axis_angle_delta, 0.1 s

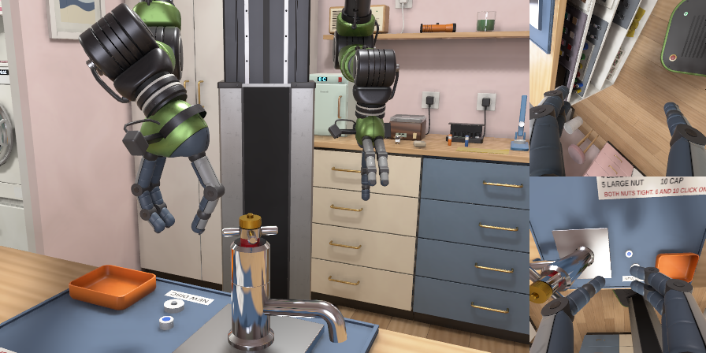R 627 -91 169, -2 2 -100, -35 -94 -2, 34, tips 0 -26 145, 12 25 147, -12 25 147. L 253 220 122, 44 0 -90, -90 0 -44, 126, tips 0 75 145, 12 -74 147, -12 -74 147. Base. Camera 1268 41 375, -97 -3 -22, -3 100 0

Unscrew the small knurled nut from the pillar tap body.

right position: 1.9 4.8 4.5; rotation: -0.12 -0.06 -0.99 8.1; gripper: 3.4; thumb: 0.0 0.0 0.0; index: 0.0 0.0 0.0; middle: 0.0 0.0 0.0
left position: 0.0 0.0 0.0; rotation: -0.29 0.96 -0.03 0.1
